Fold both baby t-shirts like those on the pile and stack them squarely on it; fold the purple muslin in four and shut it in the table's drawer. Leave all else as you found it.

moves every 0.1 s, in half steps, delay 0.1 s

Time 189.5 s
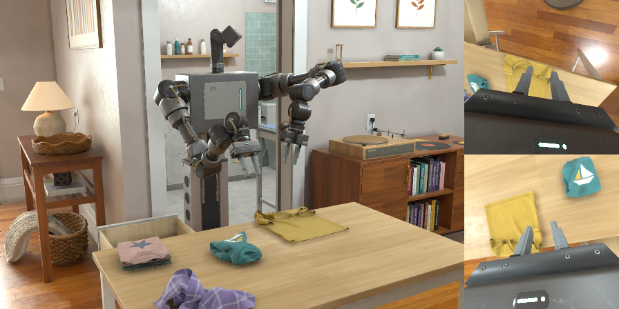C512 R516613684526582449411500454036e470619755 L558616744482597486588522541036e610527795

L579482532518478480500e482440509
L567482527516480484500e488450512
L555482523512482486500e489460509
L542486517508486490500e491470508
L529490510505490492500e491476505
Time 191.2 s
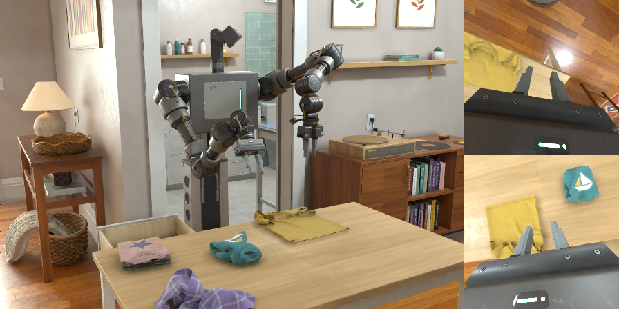C512 R520611684524579444412494454036e468618752 L579611752500600500580500560036e606510799

R534490510484494507500
R536494513482494509500
R538500517480492510500
R537508520478490511500e479488468
R538510521478490506500e480484466
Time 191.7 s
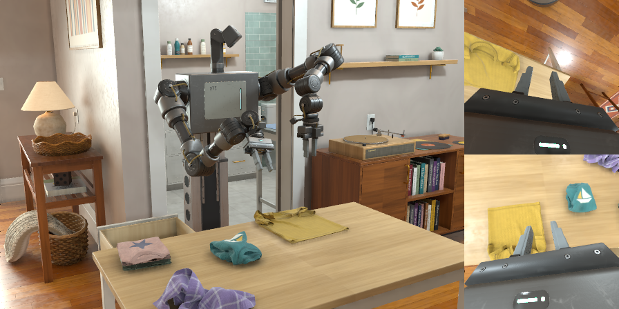C512 R529610688522570432416479450036e462615743 L579611752500600500580500560036e606510799

R548500525480492498500
R564480529480492482500
R583456537484490465500
R592440545490488455500e504432440
R594438556498484450500e511424444
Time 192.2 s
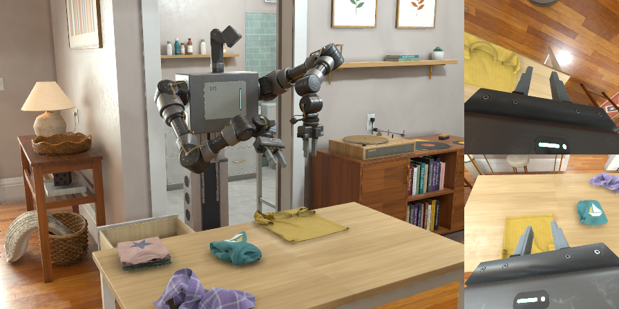C512 R543605695535555424416483448036e459607734 L579611752500600500580500560036e606510799

R583450562506482452500e511420444
R569468561513482455500e501412446
R553486557520484463500e497410448
R534504550525486469500e493404453
R518520545531488477500e493400457
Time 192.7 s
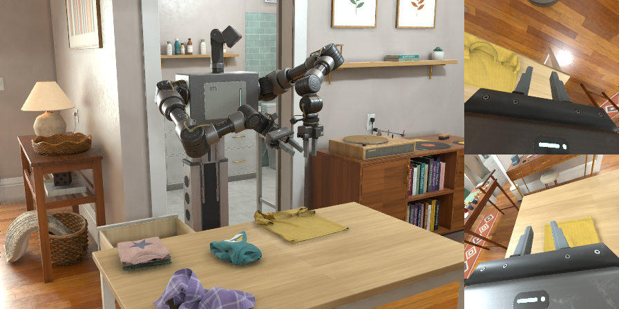C512 R561597709562543434423517439036e461587720 L579611752500600500580500560036e606510799

R503534545538484489500e491392461
R493544551540478504500e494380466 L500500500
R479546554537474520500e498378473
R464546554536472532500e500384484
R451542548532474539500e501390490
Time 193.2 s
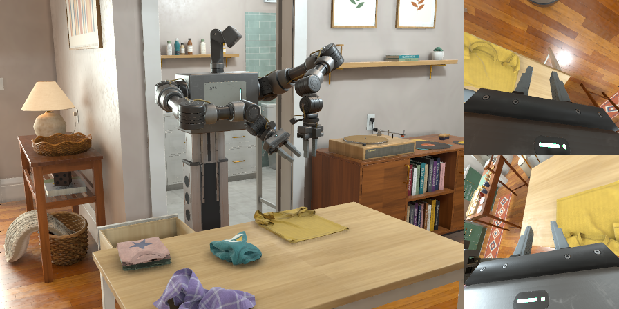C512 R559606720570559459432535436036e459560711 L579611752500600500580500560036e606510799

R435536539532480542500e498394497
R420530526528488544500e495396503
R408524518527494545500e495406508
R403518509524500544500e492414510
R403508504523504542500e491420512
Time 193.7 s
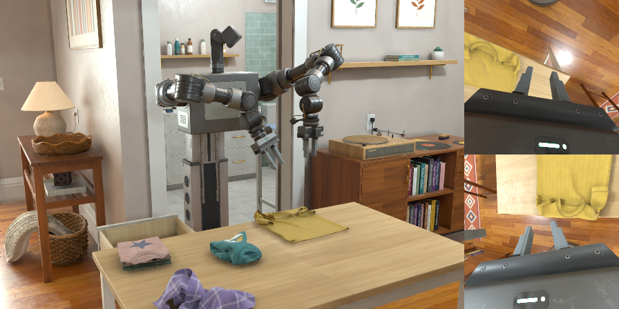C512 R541615727547587483428527436036e458535710 L579611752500600500580500560036e606510799

R403500502520508542500e492424514
R407492500518510538500e490432515
R414488500516512535500e491438517
R423486499513512530500e491446517
R433484500511512526500e495456515
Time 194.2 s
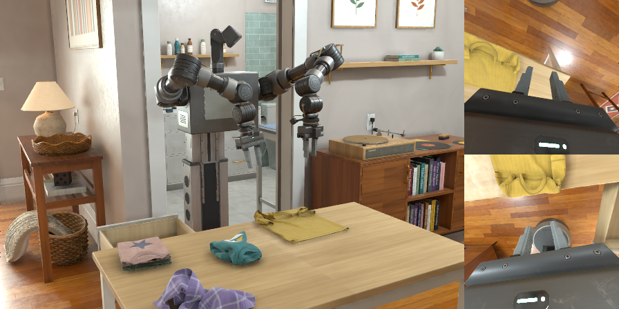C512 R518614726516598494416511446036e455518713 L579611752500600500580500560036e606510799

R444484501509510523500e496464512
R456486501506510518500e497472511
R468488501505508513500e499478510
R479492501
R491496501502502503500
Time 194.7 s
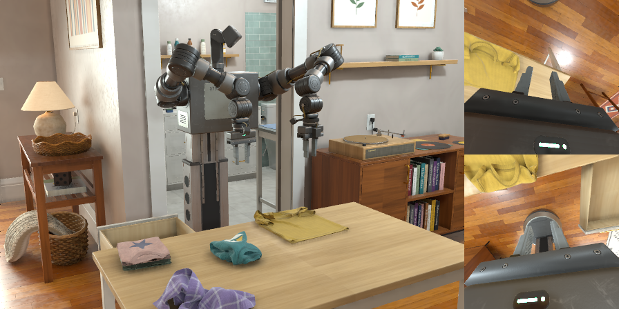C512 R506611726501600500411501454036e453509716 L579611752500600500580500560036e606510799

hold
hold
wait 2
B501500500
B508500500
B521500500
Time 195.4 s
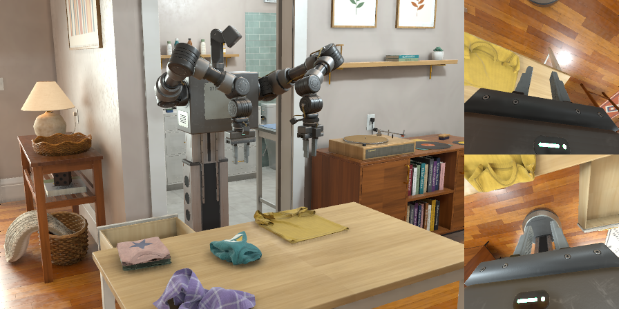C512 R505611726500600500411500455036e453509716 L579611752500600500580500560036e606510799

B534500500
B544500500
B553500500
B559500499
B562500499
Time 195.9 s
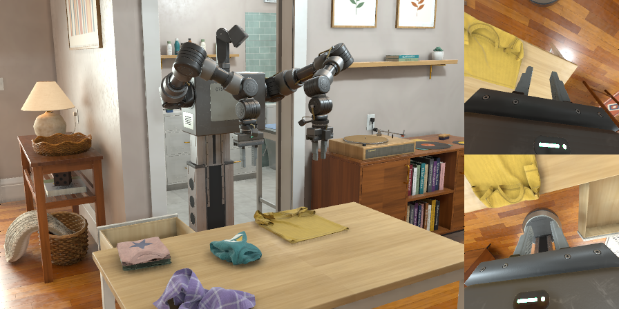C512 R514611709500600500411500454036e462509700 L587611736500600500580500560036e615510782

B563500500
B559500500
B554500500
B546500500
B536500500
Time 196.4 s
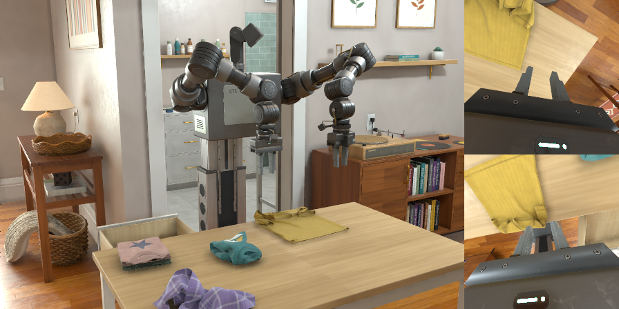C512 R529611680500600500411500455036e476509671 L602611707500600500580500560036e629510754

B524500500
hold
hold
hold
hold
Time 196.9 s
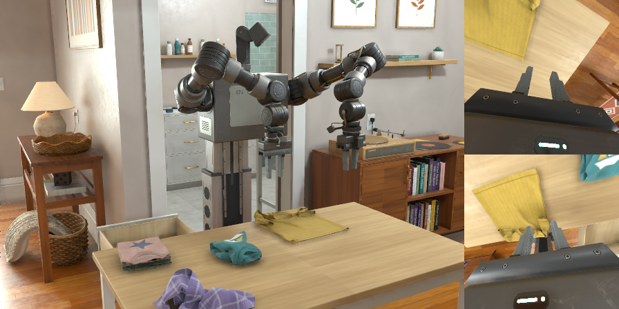C512 R534611671500600500411500455036e481509662 L607611697500600500580500560036e634510744

hold
hold
R504504502
R506506510500500500504
R513514518
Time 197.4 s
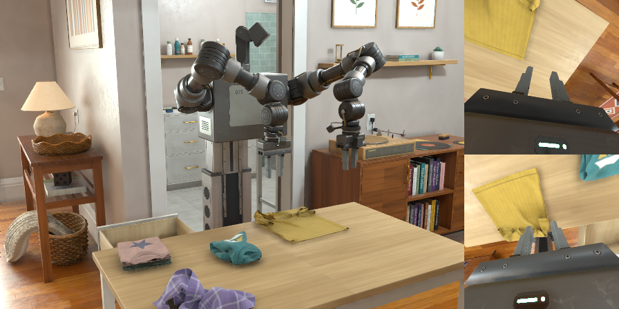C512 R534611671500600500411500455036e481509662 L607611697500600500580500560036e634510744

R522524522500500500507
R527534526
R531538528500500500511
R530538531
R528540532500500500514
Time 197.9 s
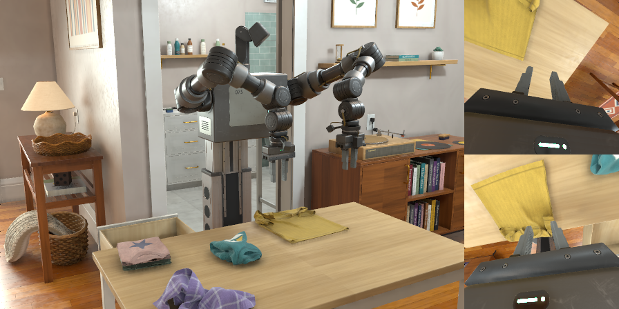C512 R539617676500600500411500455036e489514662 L607611697500600500580500560036e634510744

R525540530
R523540526500500500504
R522542524
R521542523500500500504
R518544522
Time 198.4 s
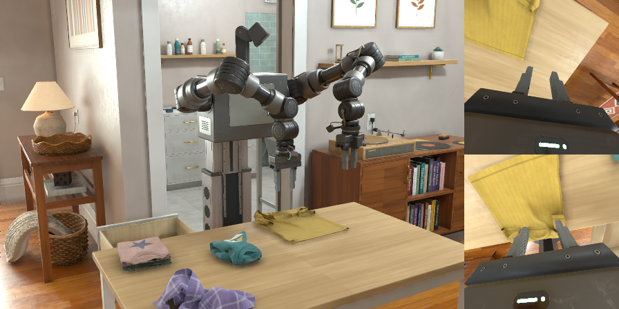C512 R545627683500600500411500455054e498522664 L607611698500600500580500560036e634510744

R515544521499500498503e528530509
R514544520
R513544518500500500504
R510544517
R507546516500498500503
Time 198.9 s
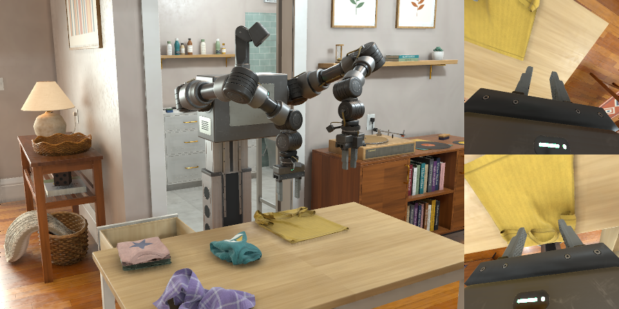C512 R549639689500600500411500455065e507533667 L607611698500600500580500560036e634510744

R505546513
R503548512
R499548510
R498550508
R497554507e497562495 Le500500500
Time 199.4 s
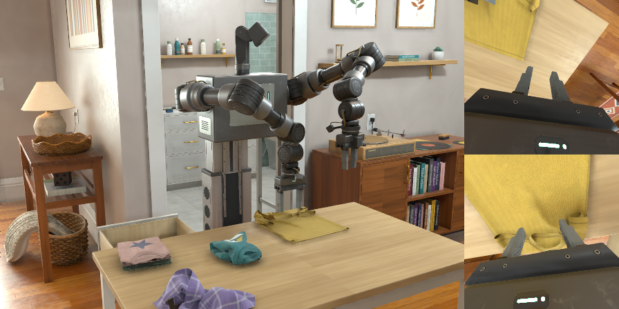C512 R550650692500600500411500454068e510541668 L607611698500600500580500560036e634510744

R497556507500500500503
R493544509
R490528515
R483514531
R478506546
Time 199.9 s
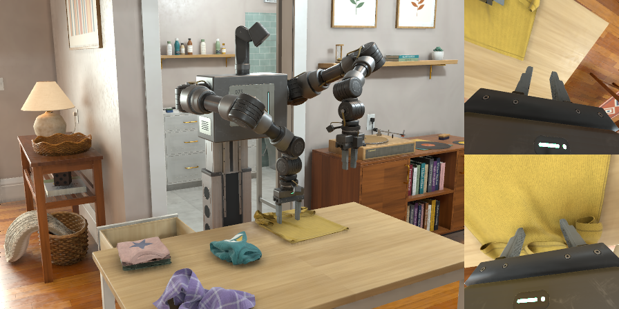C512 R549661694500600500411500454071e510552668 L607611697500600500580500560036e634510744

R476498549
R475494548500500500497
R477492547
R477490547500500500490
R479490543
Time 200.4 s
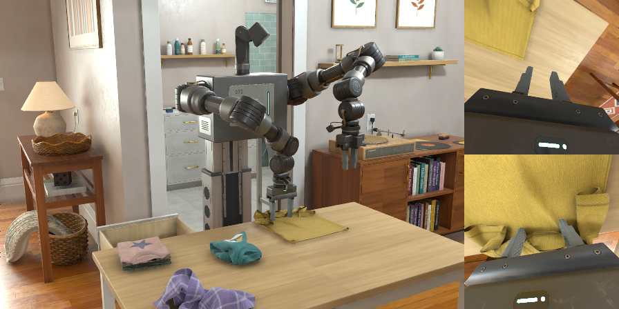C512 R543661705500600500411500454068e511554669 L607611698500600500580500560036e634510744

R482492536500500500510
R488496526e511494507
R491496517e508494505
hold
hold
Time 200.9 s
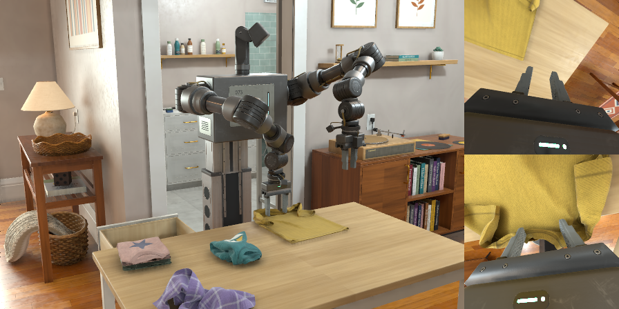C512 R539659713500600500411500454070e514554671 L607611698500600500580500560036e634510744

hold
R498500501
hold
hold
hold
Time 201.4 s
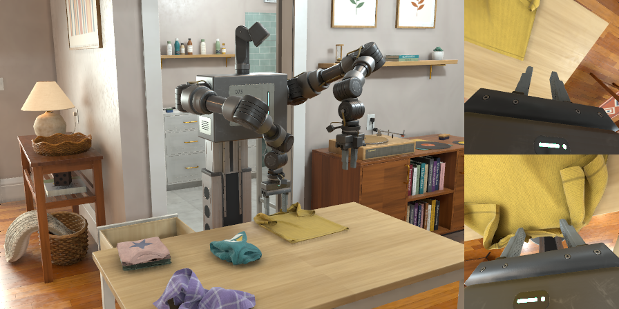C512 R539659713500600500411500454070e514554671 L607611698500600500580500560036e634510744

R498492501 L495506496500502500500
R498480504 L491516489500504500500
R495460508 L482534478500508500500
R494446506500500500497 L475546470500510500500e486550462
R493444500 L472552465500510500500e484558458
R496450489501502502494 L472552465500510500500
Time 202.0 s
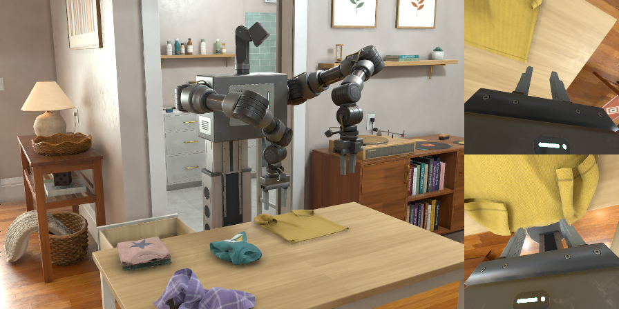C512 R538653714500600500411500454070e514548671 L604616694500600500582500557036e632515739

R498460466 L476546468500508500500
R502466445500500500495 L478542471500504500503
R504472421 L479536473499504498500
R508476404500500500496e443466467 L480532475
R513480392e445470470 L481532476500504500500
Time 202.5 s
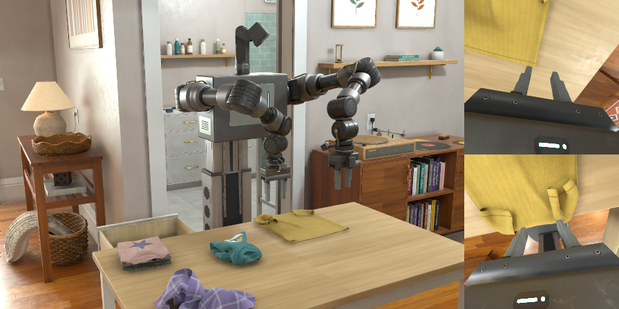C512 R538643705500600500411500454059e506539666 L598628686500600500586500552039e626525730

R517482388500500500496e454476478 L484530477
R521486390e461484481 L486534480498504501500
R520492397500500500496e474494488 L487536482
R523500405497500499500e487498494 L488540484496504498500
R526510410493500497497e499508498 L488542484493504497500
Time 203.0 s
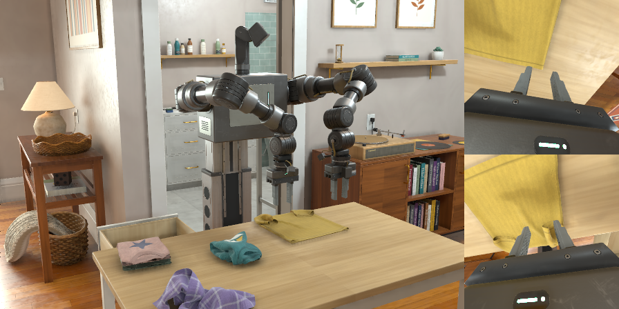C512 R542639678500600500411500454047e496534660 L594636681500600500587500549039e621532725

R527530412491500496500e507522500 L488548484492504495500
R527548416490500494496 L490550483491502496500
R524564430490500494500 L491556485490504494500
R519572449490500494500 L494562490490504494500e500562496
R510574473492500495500e507568500 L497564495e507578503
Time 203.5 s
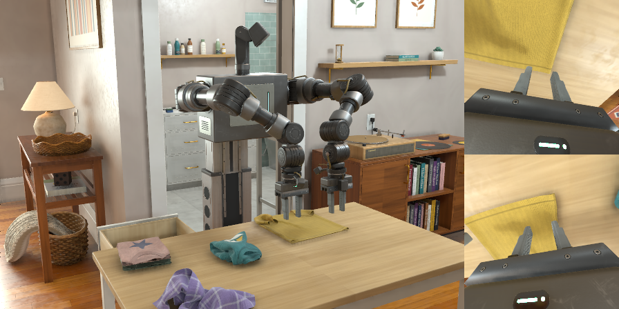C512 R549647657503600495411500454040e497541660 L592648677503600494588500547039e617541721

R504568491e500568500 L500564500e506574506
R501552502e498554501 L502548499497500499500
R499534503e504532502 L500532500
R499516503 L498514501
hold
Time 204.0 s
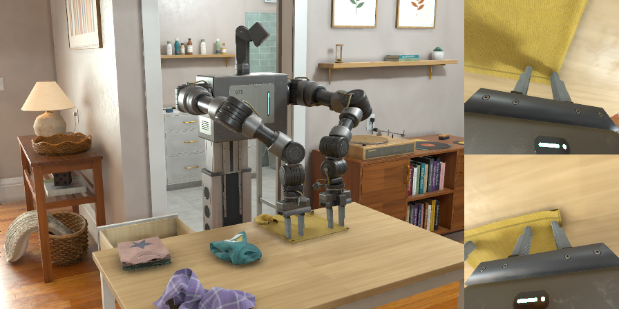C512 R550662654505600492411500454040e499554661 L591662676505599491589500546039e617556722

L500500500
hold
hold
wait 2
R498502501 L500502500
hold
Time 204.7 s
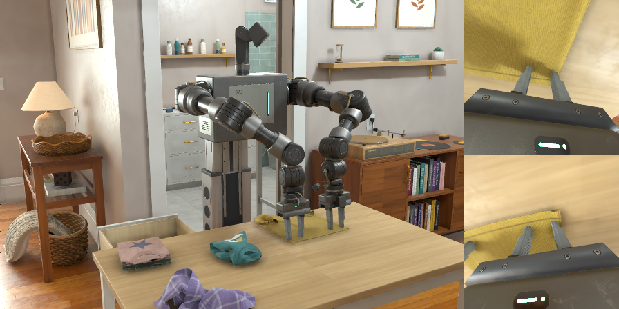C512 R550662654505600491411500454040e499554661 L591662676505599490589500546039e617556722

R500504500 L500504500
R500504500 L500504500
R500504500
R500504500
hold
hold
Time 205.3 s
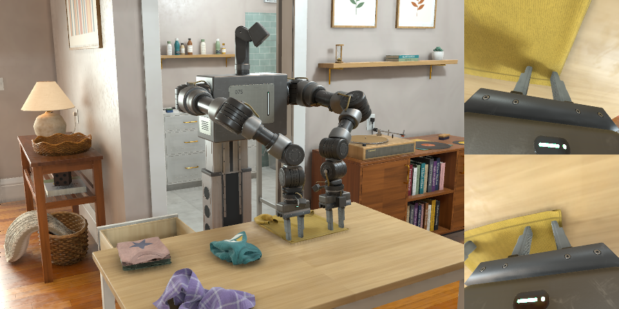C512 R550663654505600491411500454040e499555661 L591662676505599490589500546039e617556722

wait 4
R501502497 L501502497
R506502490 L504502488
R511504479 L512504477
R514504473 L516504472
R515502470 L517504469
R515502470 L515504470
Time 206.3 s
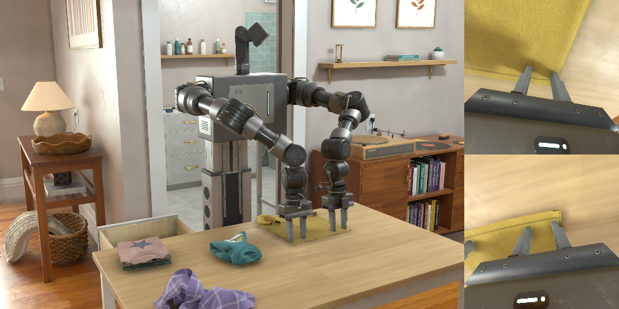C512 R552663650505600492411500455040e500556662 L593662672505599491589500546039e615556721

R515504470 L515504470
R513504471 L515504470
R512502474 L515504470
R509502483 L509504480
hold
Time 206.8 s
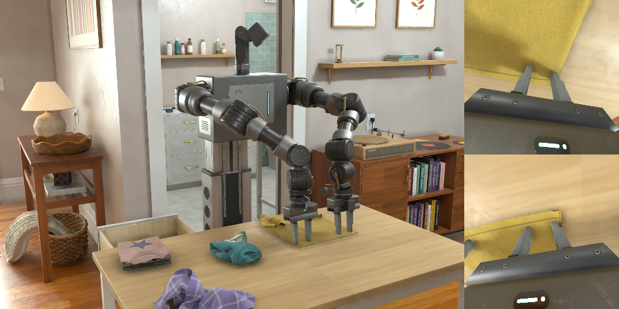C512 R555662644505600491411500454040e503557664 L597662665505599491589500545039e611558719

hold
L502502499
R502494499 L502494499
R500482500 L501484502500500500503
R498462504498500501500 L499464505
R494446510498500501505 L496448512501500502505
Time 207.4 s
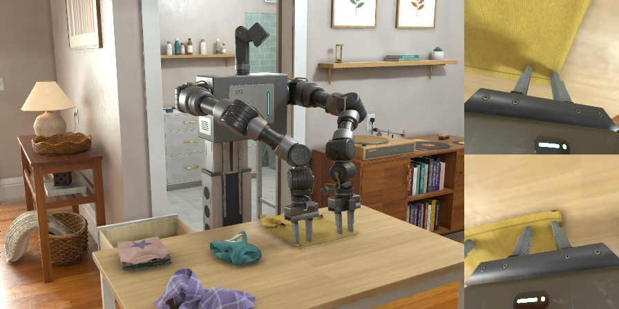C512 R556661643505600491411500454040e503556664 L597661664505599491589500545040e611557719

R491434520501500502500 L492436518503500501500
R486432527504500502508 L490434529505498501504
R478434534505500501500 L483432538507500503500
R472436542507500503504 L479436547507500503504
R463440552507500503500 L476440558507500503500
